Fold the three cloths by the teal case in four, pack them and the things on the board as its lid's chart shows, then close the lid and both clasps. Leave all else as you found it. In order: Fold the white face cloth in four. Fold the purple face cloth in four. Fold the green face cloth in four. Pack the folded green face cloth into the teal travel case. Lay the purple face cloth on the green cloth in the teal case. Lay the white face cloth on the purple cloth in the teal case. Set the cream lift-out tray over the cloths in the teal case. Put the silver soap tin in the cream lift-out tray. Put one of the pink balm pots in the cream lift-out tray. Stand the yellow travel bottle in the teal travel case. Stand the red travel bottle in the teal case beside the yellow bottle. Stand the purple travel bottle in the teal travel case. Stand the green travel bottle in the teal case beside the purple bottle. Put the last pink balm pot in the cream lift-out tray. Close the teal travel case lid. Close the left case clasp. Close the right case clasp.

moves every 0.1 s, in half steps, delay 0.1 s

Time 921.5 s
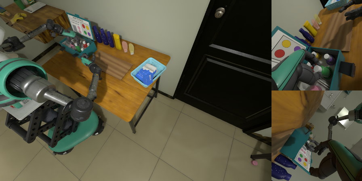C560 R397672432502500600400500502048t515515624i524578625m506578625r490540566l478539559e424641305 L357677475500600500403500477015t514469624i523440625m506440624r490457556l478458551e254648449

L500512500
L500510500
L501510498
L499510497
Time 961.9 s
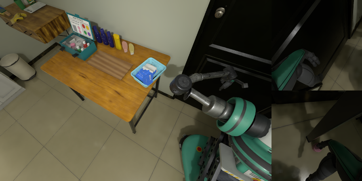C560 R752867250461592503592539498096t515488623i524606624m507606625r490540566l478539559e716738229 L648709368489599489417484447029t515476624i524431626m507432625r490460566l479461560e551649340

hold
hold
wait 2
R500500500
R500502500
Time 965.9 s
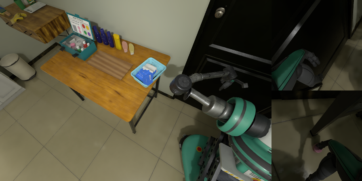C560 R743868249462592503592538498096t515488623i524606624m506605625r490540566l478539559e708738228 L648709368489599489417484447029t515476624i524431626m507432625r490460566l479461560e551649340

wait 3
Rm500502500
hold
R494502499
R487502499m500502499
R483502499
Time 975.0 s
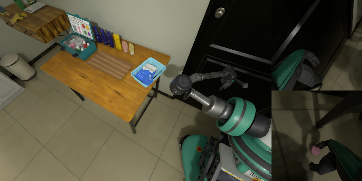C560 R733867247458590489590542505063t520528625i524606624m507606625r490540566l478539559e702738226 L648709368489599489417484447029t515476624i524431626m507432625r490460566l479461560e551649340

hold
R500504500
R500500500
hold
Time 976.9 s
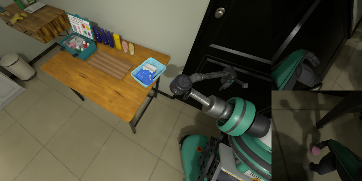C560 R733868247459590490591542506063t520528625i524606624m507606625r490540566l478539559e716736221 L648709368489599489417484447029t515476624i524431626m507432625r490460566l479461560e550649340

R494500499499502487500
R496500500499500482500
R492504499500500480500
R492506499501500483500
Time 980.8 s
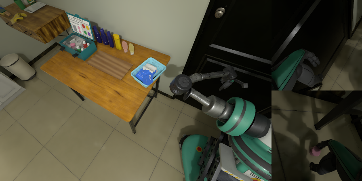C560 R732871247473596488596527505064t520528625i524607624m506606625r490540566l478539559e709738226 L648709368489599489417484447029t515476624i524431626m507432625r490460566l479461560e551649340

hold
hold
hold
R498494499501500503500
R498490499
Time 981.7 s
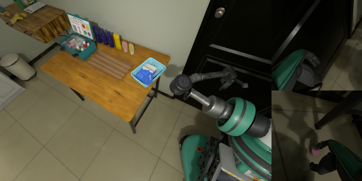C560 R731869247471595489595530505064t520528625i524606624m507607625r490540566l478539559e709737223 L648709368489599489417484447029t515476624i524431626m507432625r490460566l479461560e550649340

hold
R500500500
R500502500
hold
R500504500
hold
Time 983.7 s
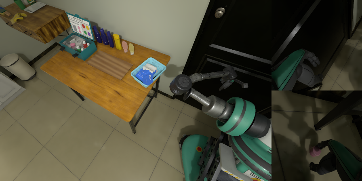C560 R733870247471595489595530505063t520528625i524606624m506606625r490540566l478539559e710737224 L648709368489599489417484447029t515476624i524431626m507432625r490460566l479461560e551649340

R508504501
R506504501
hold
hold
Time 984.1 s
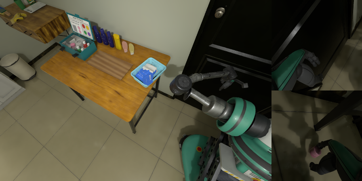C560 R735871247471595489595530506064t520528625i524606624m507607625r490540566l478539559e711738226 L648709368489599489417484447029t515476624i524431626m507432625r490460566l479461560e551649340

hold
hold
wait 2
R503502499
R506504501
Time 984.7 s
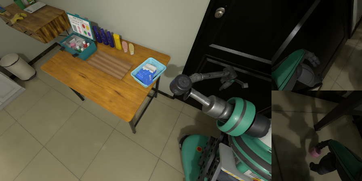C560 R735871247471595489595530506064t520528625i524606624m507607625r490540566l478539559e711738226 L648709368489599489417484447029t515476624i524431626m507432625r490460566l479461560e550649340

R508504501
R508504501
R506504501
R506504501
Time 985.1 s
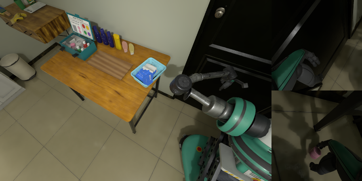C560 R736872247470595489595530505064t520528625i524606624m507607625r490540566l478539559e712738228 L648709368489599489417484447029t515476624i524431626m507432625r490460566l479461560e551649340

R506504501
R506504501
R504504502
R504504502
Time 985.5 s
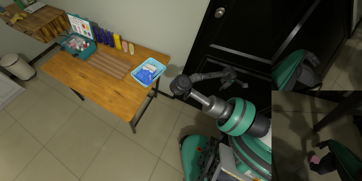C560 R738873247470595489595530506064t520528625i524606624m507607625r490540566l478539559e713739231 L648709368489599489417484447029t515476624i524431626m507432625r490460566l479461560e550649340

R506504501
R504504500
R503502499
R502500501
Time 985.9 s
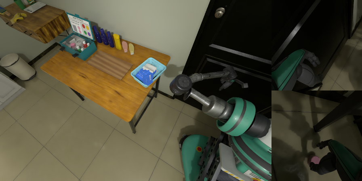C560 R738874247470595489595530506064t520528625i524606624m507607625r490540566l478539559e714739234 L648709368489599489417484447029t515476624i524431626m507432625r490460566l479461560e550649340

hold
hold
R501494498501500503500
R503486499
R503478499500500504500
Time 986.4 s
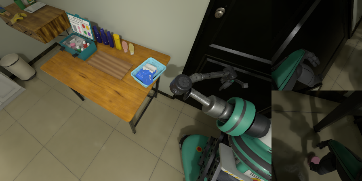C560 R739873247470595489595531506064t520528625i524606624m507607625r490540566l478539559e714739233 L648709368489599489417484447029t515476624i524431626m507432625r490460566l479461560e550649340

R497474501501500509500
R494474499502500512500
R488478502501500513500
R482482501499500513500
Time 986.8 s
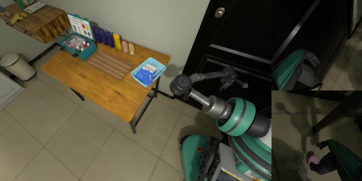C560 R738868247465593489593536506064t520528625i524606624m507607625r490540566l478539559e715737223 L648709368489599489417484447029t515476624i524431626m507432625r490460566l479461560e550649340

R478486501499500513500
R478490500500500511500
R485494500501500509500
R492498499
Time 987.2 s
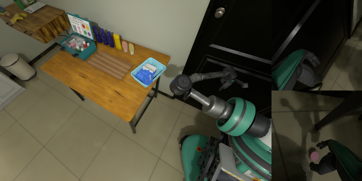C560 R734865248457590489590544505063t520528625i524606624m507607625r490540566l478539559e717735218 L648709368489599489417484447029t515476624i524431626m507432625r490460566l479461560e551649340

hold
hold
hold
Ri498510495m497512497
hold
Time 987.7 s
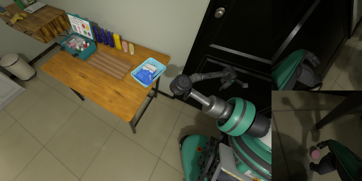C560 R733865247455589489589546505066t520528625i524608623m506609624r490540566l478539559e717734218 L648709368489599489417484447029t515476624i524431626m507432625r490460566l479461560e551649340

Ri499511495m498510498
Ri500506497m500506499
Rm500505500
Ri500501499
Rm500502500
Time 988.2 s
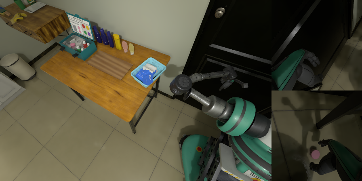C560 R733865248455589489589546505078t520528625i523619618m504622622r490540566l478539559e717734218 L648709368489599489417484447029t515476624i524431626m507432625r490460566l479461560e550649340

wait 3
Ri500500501
hold
Ri499494503m500492502
Ri499494503m500488504
Ri499494503m500489503
Ri499494503m500492501
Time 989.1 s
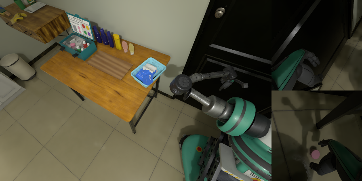C560 R733865248455589489589546505071t520528625i522614620m504614625r490540566l478539559e717734218 L648709368489599489417484447029t515476624i524431626m507432625r490460566l479461560e551649340

Ri499494503m500494500
Ri500494503m500496500
Ri500496502
hold
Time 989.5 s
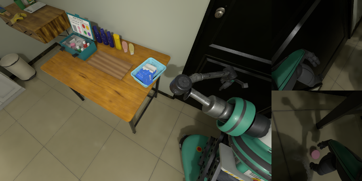C560 R733865248455589489589546505065t520528625i521608623m504607625r490540566l478539559e717734218 L648709368489599489417484447029t515476624i524431626m507432625r490460566l479461560e551649340

hold
hold
B498502500
B494508500
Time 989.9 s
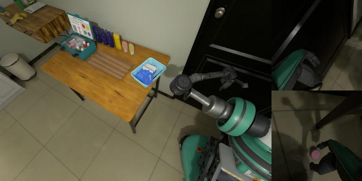C560 R733865248455589489589546505063t520528625i521605625m504607625r490540566l478539559e717734218 L648709368489599489417484447029t515476624i524431626m507432625r490460566l479461560e551649340

R498498499 B490514500
B491513500
hold
hold
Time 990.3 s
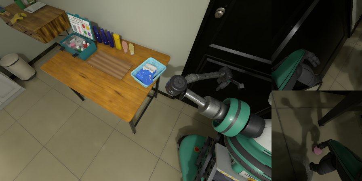C560 R727864247456589489589545505063t520528625i521605625m504607625r490540566l478539559e712734217 L641709367489599489417485447029t515476624i524431626m507432625r490460566l479461560e545649339

hold
hold
hold
hold
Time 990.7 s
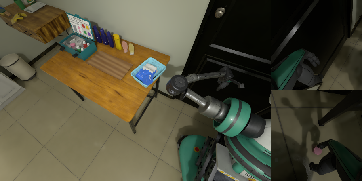C560 R727865247455589489589545505063t520528625i521605625m504607625r490540566l478539559e712734217 L642709367489599489417484447029t515476624i524431626m507432625r490460566l479461560e545649339

R500500500
hold
hold
R501504498501504494500
R502508496499506487500
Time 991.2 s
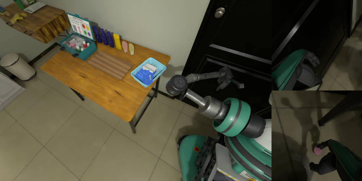C560 R727865247456589489589545505063t520528625i521605625m504607625r490540566l478539559e711734217 L642709367489599489417484447029t515476624i524431626m507432625r490460566l479461560e545649339

R498514495498510480500
R500516496498514475500
R500514496499512478500
R499510497499508482500
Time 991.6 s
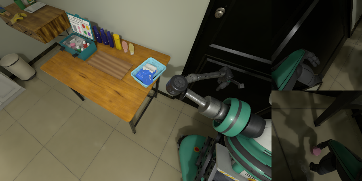C560 R728868246468594491595532497063t520528625i521605625m504607625r490540566l478539559e705736221 L642709367489599489417484447029t515476624i524431626m507432625r490460566l479461560e545649339

R498506499500504489500
hold
R500500500
hold
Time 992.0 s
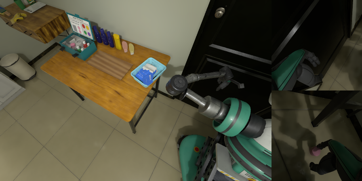C560 R728869246474596492597526495063t520528625i521605625m504607625r490540566l478539559e701738224 L642709367489599489417484447029t515476624i524431626m507432625r490460566l479461560e545649339

hold
R500500500
R500502500
hold
R500502500
R500504500
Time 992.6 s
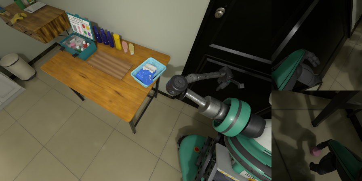C560 R728870246474596492597526495063t520528625i521605625m504607625r490540566l478539559e702738225 L642709367489599489417484447029t515476624i524431626m507432625r490460566l479461560e545649339

R500504500
hold
R501502498
R500502500
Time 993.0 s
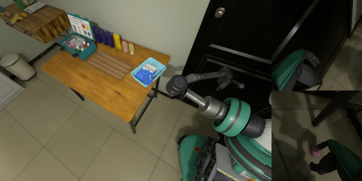C560 R728870246474596492597526495063t520528625i521605625m504607625r490540566l478539559e702738226 L642709367489599489417484447029t515476624i524431626m507432625r490460566l479461560e545649339

R500504500
Ri500502499m500499500
R500504500i500503499
R498500499i500505498m500499500
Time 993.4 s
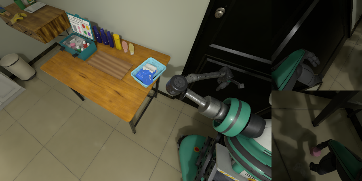C560 R728871246474596492597525495062t520528625i521604625m504606625r490540566l478539559e702738227 L642709367489599489417484447029t515476624i524431626m507432625r490460566l479461560e545649339

Ri500506498m500499500
Ri500506498
Ri500501500
Ri500497501
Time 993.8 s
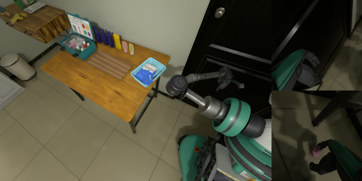C560 R728871246474596492597525495064t520528625i521609623m504606625r490540566l478539559e702738227 L642709367489599489417484447029t515476624i524431626m507432625r490460566l479461560e545649339

Rm500501500
R500496500499498502500i500498501
R500490500501494503500m501502500
R499488497501488503500
R494490493503480503500m500500501
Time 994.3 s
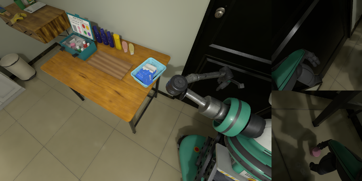C560 R728870246473596491596527498064t520528625i521606624m504607625r490540566l478539559e702738225 L642709367489599489417484447029t515476624i524431626m507432625r490460566l479461560e545649339

R492494492505476504500m499499500
R494496489504480506500
R494498493503486503500
hold
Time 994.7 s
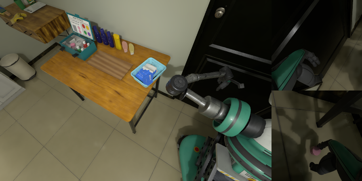C560 R727868244472595490595530512063t520528625i521606624m504606625r490540566l478539559e703736220 L642709367489599489417484447029t515476624i524431626m507432625r490460566l479461560e545649339

hold
R501500498
hold
R502500501500502500500t495473500i503487501m503487500
R504500502500506500500t495469500i503491501m503491500
R507500503498510499500
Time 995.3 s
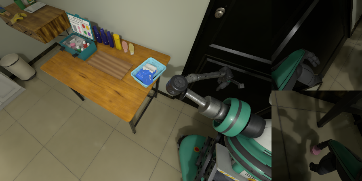C560 R726868244472595489595530514065t519523625i522602625m504603625r490540566l478539559e703736219 L642709367489599489417484447029t515476624i524431626m507432625r490460566l479461560e545649339

R511502505499514497500
R513502505499516497500
R509502504499514497500
R506500502498510499500
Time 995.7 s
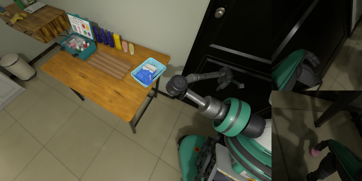C560 R728869244472596491596528505085t515497625i524597625m507597625r490540566l478539559e703737222 L642709367489599489417484447029t515476624i524431626m507432625r490460566l479461560e545649339

R502500501
hold
hold
hold
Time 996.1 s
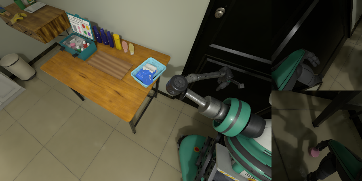C560 R729869245472596492596528500085t515497625i524597625m507597625r490540566l478539559e703737223 L642709367489599489417484447029t515476624i524431626m507432625r490460566l479461560e545649339

hold
R500500500
R500502500
hold
R500502500
R500504500
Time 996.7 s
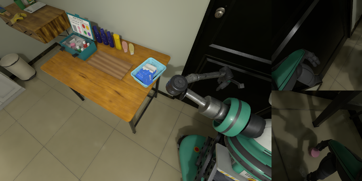C560 R729869245472596492596528500085t515497625i524597625m507597625r490540566l478539559e703737223 L642709367489599489417484447029t515476624i524431626m507432625r490460566l479461560e545649339

R500504500
R500502500
R501502498
R500504500
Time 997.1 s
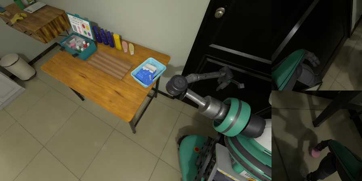C560 R729870245472596492596528500085t515497625i524597625m507597625r490540566l478539559e703738225 L642709367489599489417484447029t515476624i524431626m507432625r490460566l479461560e545649339

R500504500
R500500500
hold
hold
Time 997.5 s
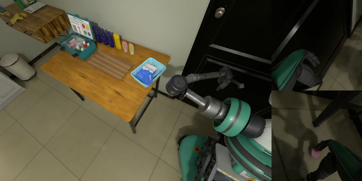C560 R729870245472596492596528500084t515497625i524597625m507597625r490540566l478539559e703738225 L642709367489599489417484447029t515476624i524431626m507432625r490460566l479461560e545649339

Rm499501500
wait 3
Rm500501501
R500502500
R503502499
R504504500
R507504499
R509504499m500504500
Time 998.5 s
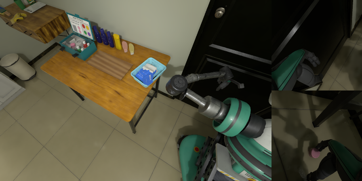C560 R730871245473596492596528500083t515497625i524597625m506595626r490540566l478539559e704738226 L642709367489599489417484447029t515476624i524431626m507432625r490460566l479461560e545649339

R509506499
R508508501m500506500
R506508502m501506500
R502510501m501505501
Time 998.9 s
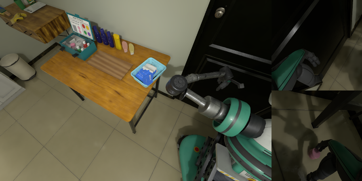C560 R732871245473596492596527500084t515497625i524597625m506596625r490540566l478539559e705738227 L642709367489599489417484447029t515476624i524431626m507432625r490460566l479461560e545649339

R506508502m501501500
R506506501m500498500
R506506501m500497500
R504508500
